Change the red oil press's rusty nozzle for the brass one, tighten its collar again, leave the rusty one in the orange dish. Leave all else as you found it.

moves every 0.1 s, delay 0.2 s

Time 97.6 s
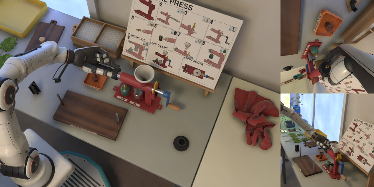C563 R468784427591500458535557574045t520533676i534599678m509599677r485561580l469559572e387695354

R502501497526500487500
R502501498518500491500t503515497i499493499m500494499
Rt500501500i500499500m500499500
R502501498498500500500t500499500i500501500m500501500
R502501498489500505500t500499500i500502500m500502500
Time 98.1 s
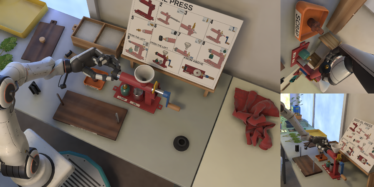C563 R468784427591501458541518589046t520532677i534600678m509599677r485561580l469559572e387696357

R501500497480500509500t501499500i500502500m500502500
R500499498473499513500t500498500i500503500m500502500
R500499499470500516500t501494500i500506500m500507500r500499502l500499502
R500499499469500517500t501495500i500505500m500508500r500499505l501497508
R500499500469500516500m500505501r501495507l500499506
